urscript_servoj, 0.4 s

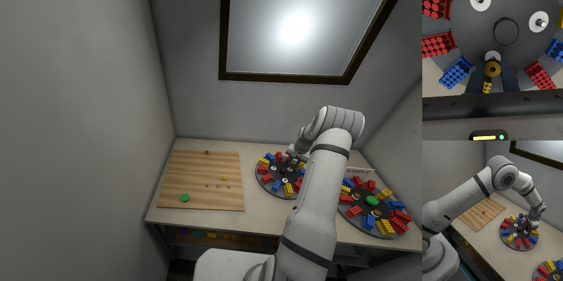R joints 22 54 82 0 44 -166, 645 -239 77, 0 0 -100, 58 81 0, 24. Torso joints 589. Base. Camera 7 158 807, 73 7 -67, 10 -99 0
servoj([0.3872, 0.9510, 1.4260, -0.0020, 0.7608, -2.9052])
rq_move(198)
set_torso([0.589])
set_base([0.000, 0.000, 0.0000])

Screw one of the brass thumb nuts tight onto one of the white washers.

servoj([0.3872, 0.9721, 1.4193, -0.0023, 0.7480, -2.9049])
rq_move(212)
